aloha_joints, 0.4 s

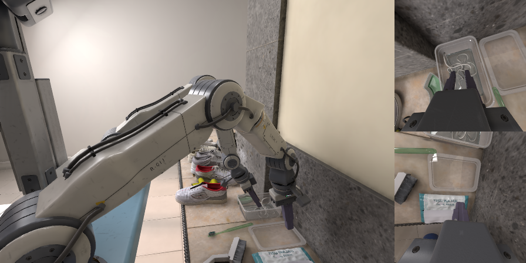R joints -28 57 77 -9 35 -55, 802 62 113, 21 1 -98, 98 0 21, 0. L joints 12 55 111 -18 -16 -3, 790 269 55, 51 1 -86, -16 -98 -11, 22. Torso joints 428. Camera 461 -420 579, 11 96 -27, 99 -12 -3
[0.205, 0.955, 1.935, -0.322, -0.286, -0.059, 0.28, -0.480, 0.995, 1.340, -0.159, 0.618, -0.967, 0.00, 0.428]

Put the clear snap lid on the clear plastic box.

[0.140, 0.816, 1.956, 0.014, -0.097, -0.649, 0.21, -0.480, 0.995, 1.339, -0.159, 0.618, -0.967, 0.00, 0.428]
